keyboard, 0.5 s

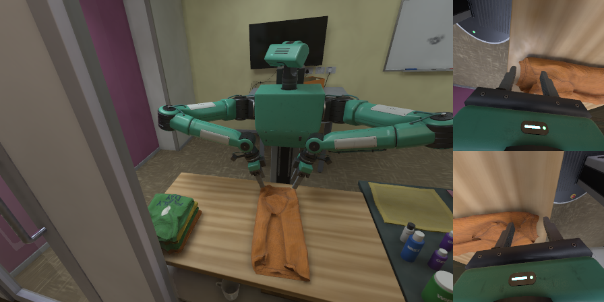R 123 602 805, 31 95 -5, 18 -1 98, 63. L 264 601 776, -31 95 6, -19 0 -98, 52. Base. Camera 1458, -3 48 88, 100 7 0

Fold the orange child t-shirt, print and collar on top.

R> d5 f25 s3 z5 L> f26 j1
